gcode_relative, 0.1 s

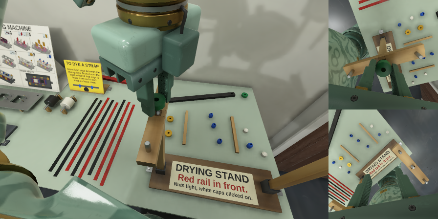R 441 -147 1250, 0 -1 -100, -26 -96 1, 46. L 292 109 1158, 1 2 -100, 97 -26 0, 28. Base. Head 24 50. Camera 153 33 1327, 58 26 -77, 41 -91 0

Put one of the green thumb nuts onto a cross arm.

T2 G91 G1 X0.1 Y-0.2 Z-2.0 A0.0 B0.0 C0.0 S0.0
